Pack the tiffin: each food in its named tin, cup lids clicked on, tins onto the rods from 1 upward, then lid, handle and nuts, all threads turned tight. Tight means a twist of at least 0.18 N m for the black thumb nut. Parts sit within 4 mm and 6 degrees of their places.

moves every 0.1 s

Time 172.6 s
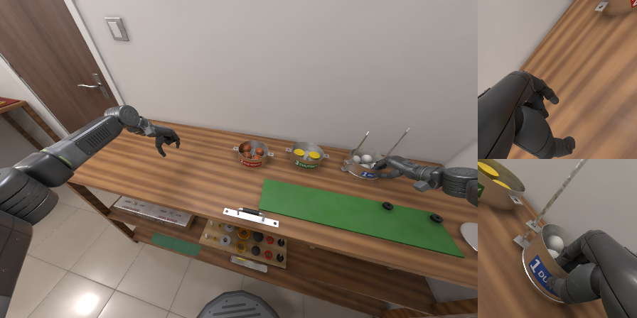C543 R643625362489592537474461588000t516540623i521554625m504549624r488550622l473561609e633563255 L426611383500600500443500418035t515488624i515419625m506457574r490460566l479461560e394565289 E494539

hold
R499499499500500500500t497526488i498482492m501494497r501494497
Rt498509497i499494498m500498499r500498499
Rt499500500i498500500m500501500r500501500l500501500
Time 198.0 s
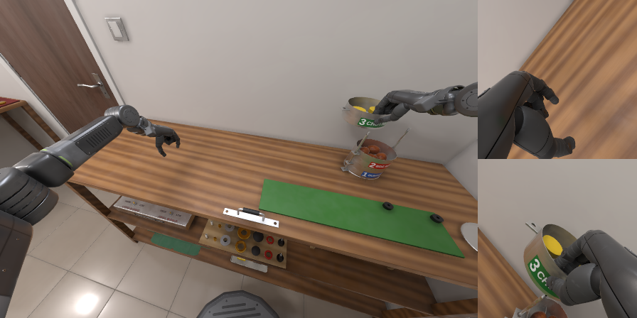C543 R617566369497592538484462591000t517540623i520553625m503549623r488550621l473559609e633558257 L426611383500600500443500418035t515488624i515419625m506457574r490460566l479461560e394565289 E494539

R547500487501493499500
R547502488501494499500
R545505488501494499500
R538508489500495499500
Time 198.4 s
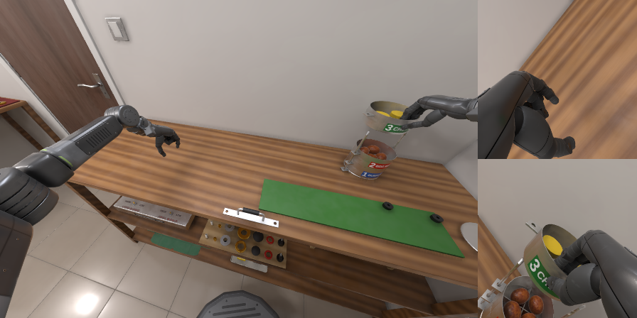C543 R637569364494592538476462589000t516540623i520553625m504549623r488550621l473559609e634556252 L426611383500600500443500418035t515488624i515419625m506457574r490460566l479461560e394565289 E494539

R529509491500496499500
R516514495501498499500
R506519497
R501520498
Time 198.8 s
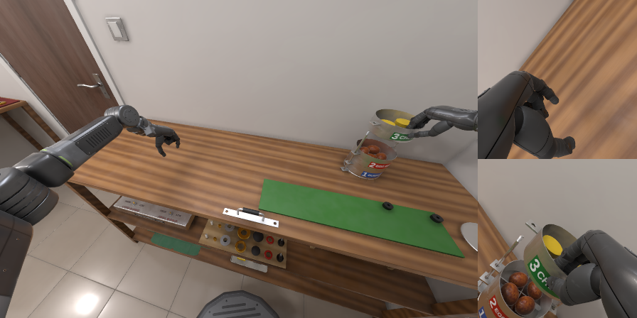C543 R644577362494592538473462589000t516540623i520553625m504549623r488550621l473559609e634556251 L426611383500600500443500418035t515488624i515419625m506457574r490460566l479461560e394565289 E494539

R500517498
R499509499t499534481l501498500
hold
hold
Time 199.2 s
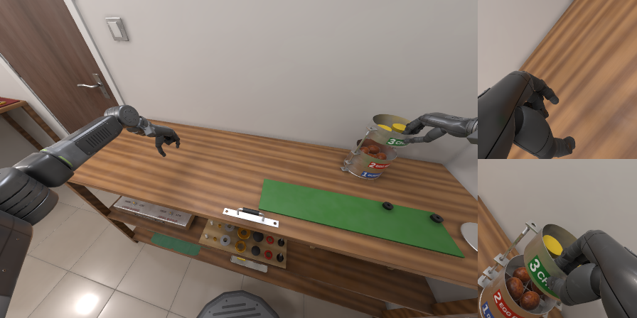C543 R644581362494592538473462589000t516540623i520553625m504549623r488550621l473558609e635556250 L426611383500600500443500418035t515488624i515419625m506457574r490460566l479461560e394565289 E494539

hold
R498497498501499500500
hold
R498498499500499501500
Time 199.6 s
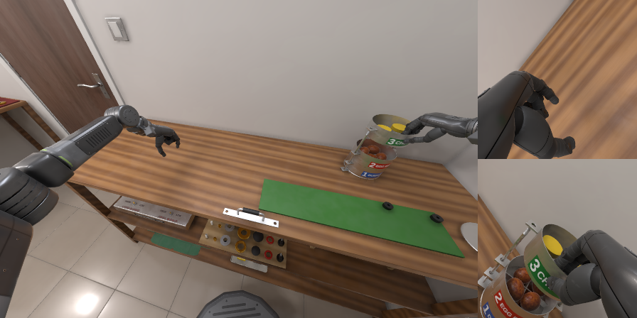C543 R643581362493592537473462588000t516540623i520553625m504549623r488550621l474558609e635556250 L426611383500600500443500418035t515488624i515419625m506457574r490460566l479461560e394565289 E494539

R497499499499498501500
hold
Rt498533481l499498499
R499499498
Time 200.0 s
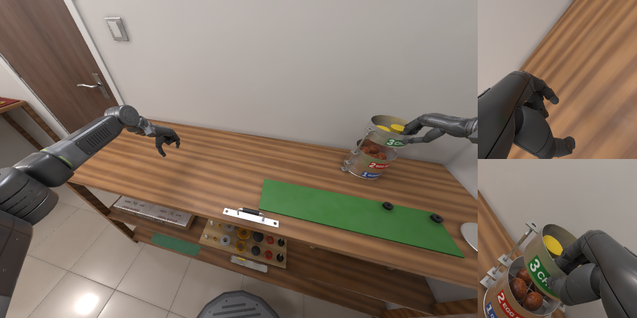C543 R643582362492593536471463588000t516540623i520553625m504549623r488550621l473558609e634556251 L426611383500600500443500418035t515488624i515419625m506457574r490460566l479461560e394565289 E494539

R499501498
R499502499500499500500
R499501499
R499500499501499500500
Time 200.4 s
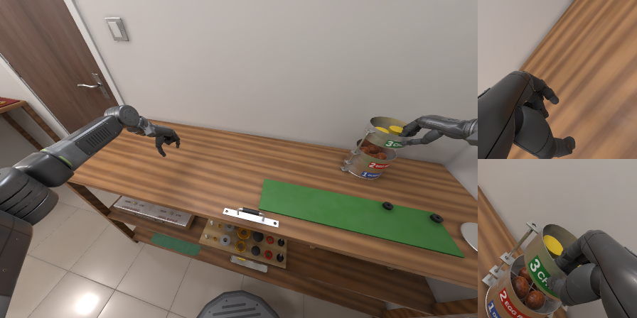C543 R643584362491593535471464588000t516540623i520553625m504549623r488550621l473557609e634557251 L426611383500600500443500418035t515488624i515419625m506457574r490460566l479461560e394565289 E494539

hold
R499498498501501500500
R499498498501503500500
R499499499
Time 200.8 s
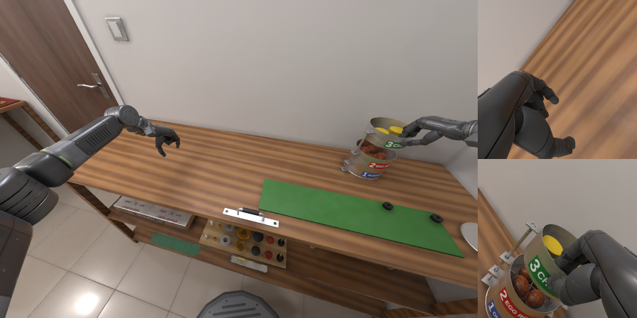C543 R643584362492593536472463589000t516540623i520553625m504549623r488550621l473558609e635556250 L426611383500600500443500418035t515488624i515419625m506457574r490460566l479461560e394565289 E494539

R498499499
R499500499
R499500499501499500500
Rt497533482l500498500
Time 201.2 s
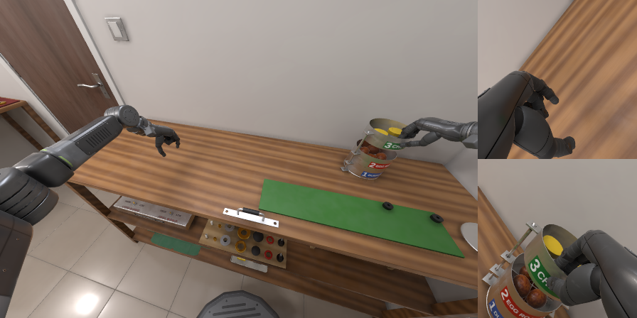C543 R643585362491593536472463589000t516540623i520553625m504549623r488550621l473558609e635556250 L426611383500600500443500418035t515488624i515419625m506457574r490460566l479461560e394565289 E494539

hold
hold
R499504499
R499512499
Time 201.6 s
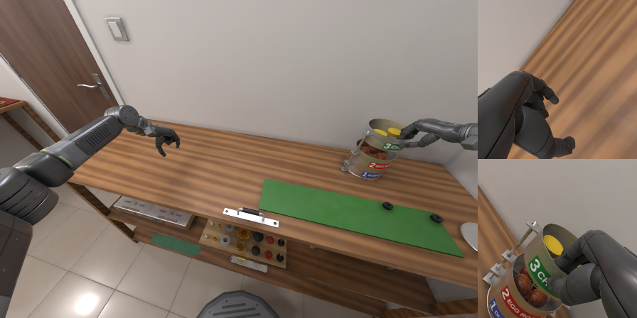C543 R643587362491593536472463589000t516539623i520553625m504549623r488550621l473557609e635557250 L426611383500600500443500418035t515488624i515419625m506457574r490460566l479461560e394565289 E494539

R500518499500500500500
R500519499
R499515498
R499509498
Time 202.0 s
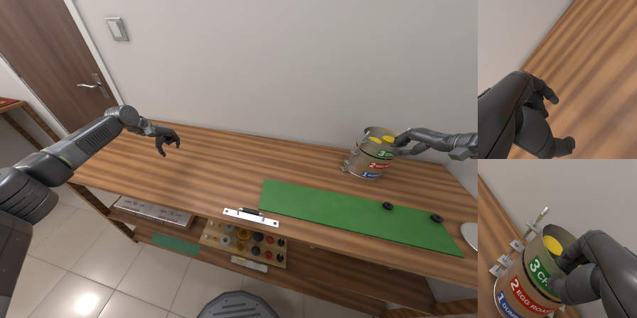C543 R643595362491593535472464589000t516539623i520553625m504549623r488550621l473557609e634557250 L426611383500600500443500418035t515488624i515419625m506457574r490460566l479461560e394565289 E494539

R499503498
Rm501495497l500497499
hold
hold
R499498499500500500500t497518493i500488495m500497499r500497499l500499500
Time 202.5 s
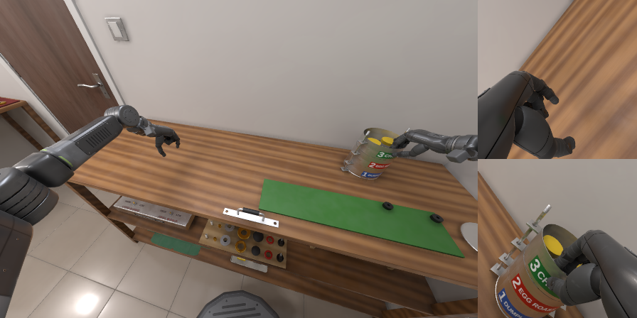C543 R643596362491593535472464589000t516539623i520553625m504549623r488550621l473557609e635557250 L426611383500600500443500418035t515488624i515419625m506457574r490460566l479461560e394565289 E494539

Rt499500500i500499500m499500500r500500501l500501500
Rt500499500i500501500m500501500r500501500l500501500
Rt500499500i499501500m500502500r500502499l500502500
R499499499t499499499i500502499m500502499r500503500l500503500
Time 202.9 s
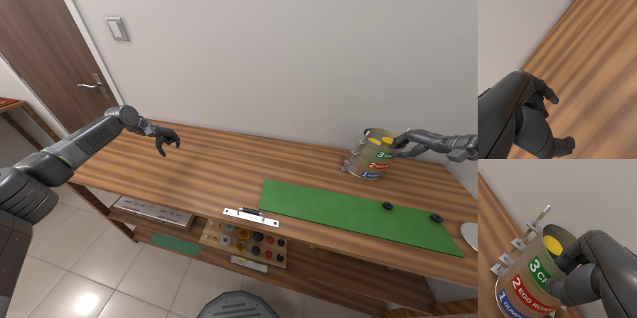C543 R643596362491593535472464589001t516537624i520555626m504550623r487551621l473559609e635558251 L426611383500600500443500418035t515488624i515419625m506457574r490460566l479461560e394565289 E494539

Rt499498500i500502500m500503500r500503500l500503500
Rt499493500i500509499m500510501r500509500l499506500
Rt499492501i500508500m500510502r500509500
Rt500496501i500505500m500508502r500508500
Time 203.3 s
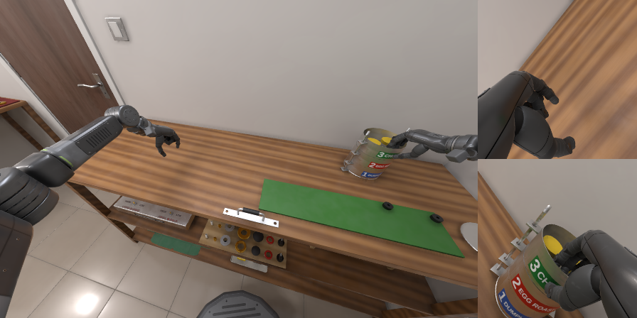C543 R643596362491593535472464589017t515530624i520563625m503560624r487561621l472565609e635558251 L426611383500600500443500418035t515488624i515419625m506457574r490460566l479461560e395565289 E494539

hold
R499490499t500501500
R499475499
R499466499m501501500
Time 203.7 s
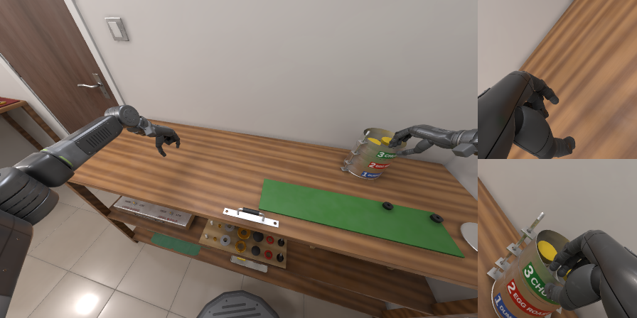C543 R643590362491593535472464589018t515530624i520563625m504562625r487563621l472565609e634557251 L426611383500600500443500418035t515488624i515419625m506457574r490460566l479461560e394565289 E494539

R499465498i501500500
R499473498
R499486499
hold
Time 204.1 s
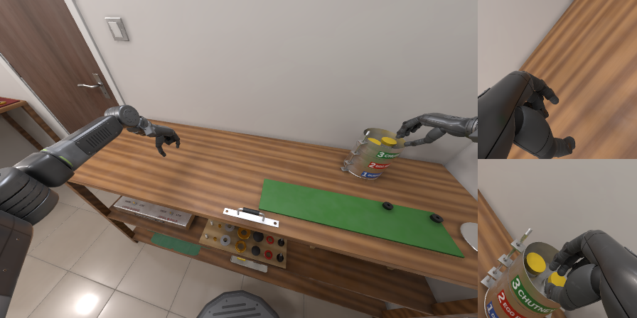C543 R643581362491593535472464589018t515530624i521563625m504563625r487563621l472565609e634557252 L426611383500600500443500418035t515488624i515419625m506457574r490460566l479461560e395565289 E494539

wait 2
Rt500499501i500502501
Rt500490502i500513503m500507502r500496498l500499500
Rt500475502i501525502m500521503r502482485l504488494
Rt500465499i502535498m501533501r503475464l506477480
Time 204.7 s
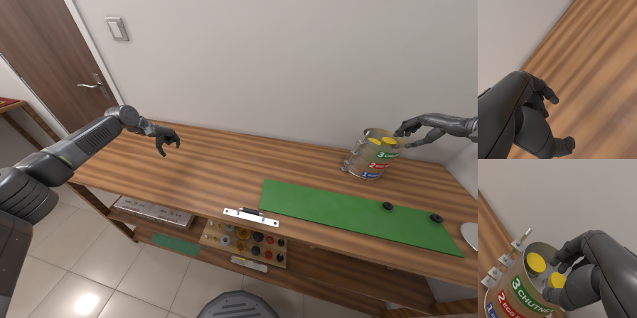C543 R643582362491593535472464589041t515519626i522577628m504572627r488555616l474561608e634557252 L426611383500600500443500418035t515488624i515419625m506457574r490460566l479461560e395565289 E494539

Rt500469497i502529496m502533498r502483453l506476462
Rm502522497r500497465l500488462
Rt500492498r500503483l502497477
Rl501501489
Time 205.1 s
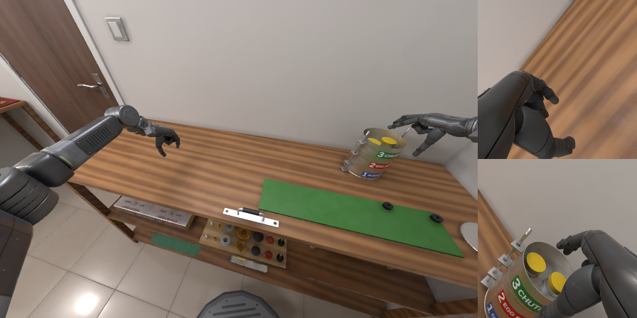C543 R643582362491593535472464589096t515489623i524606624m506605625r490540568l478538564e634557252 L426611383500600500443500418035t515488624i515419625m506457574r490460566l479461560e395565289 E494539

Rr500500498
Rr500500499l500501497 E492499
E469494
E436488
